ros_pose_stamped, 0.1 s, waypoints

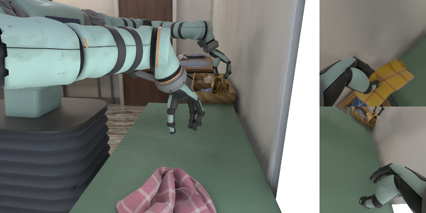R 460 -146 89, -4 -4 -100, 70 71 -6, 46, tips 13 10 104, 18 69 105, 3 69 105. L 579 332 120, -11 -7 -99, -99 1 11, 3, tips 12 -34 103, 18 -49 104, 3 -51 104. Base. Camera 489 -668 297, -15 95 -29, 99 15 -1
right_pose: {position: {x: 0.4596, y: -0.1459, z: 0.0889}, orientation: {x: -0.378, y: -0.925, z: 0.026, w: 0.012}}
right_gripper: {position: 0.0459}
right_thumb: {thumb_x: 0.0130, thumb_y: 0.0104, thumb_z: 0.1042}
right_index: {index_x: 0.0179, index_y: 0.0688, index_z: 0.1052}
right_middle: {middle_x: 0.0031, middle_y: 0.0689, middle_z: 0.1048}
left_pose: {position: {x: 0.5791, y: 0.3316, z: 0.1199}, orientation: {x: 0.704, y: -0.707, z: -0.013, w: 0.063}}
left_gripper: {position: 0.0033}
left_thumb: {thumb_x: 0.0125, thumb_y: -0.0341, thumb_z: 0.1029}
left_index: {index_x: 0.0175, index_y: -0.0495, index_z: 0.1044}
left_middle: {middle_x: 0.0031, middle_y: -0.0506, middle_z: 0.1041}
base: {forward: 0.0000, left: 0.0000, turn_left: 0.000}

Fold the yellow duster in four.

right_pose: {position: {x: 0.4594, y: -0.1462, z: 0.0889}, orientation: {x: -0.378, y: -0.925, z: 0.026, w: 0.013}}
right_gripper: {position: 0.0451}
right_thumb: {thumb_x: 0.0126, thumb_y: 0.0110, thumb_z: 0.1042}
right_index: {index_x: 0.0179, index_y: 0.0684, index_z: 0.1052}
right_middle: {middle_x: 0.0031, middle_y: 0.0690, middle_z: 0.1048}
left_pose: {position: {x: 0.5796, y: 0.2968, z: 0.1142}, orientation: {x: 0.704, y: -0.706, z: -0.027, w: 0.078}}
left_gripper: {position: 0.0000}
left_thumb: {thumb_x: 0.0140, thumb_y: -0.0394, thumb_z: 0.1006}
left_index: {index_x: 0.0171, index_y: -0.0443, index_z: 0.1027}
left_middle: {middle_x: 0.0033, middle_y: -0.0500, middle_z: 0.1034}
base: {forward: 0.0000, left: -0.0001, turn_left: 0.000}
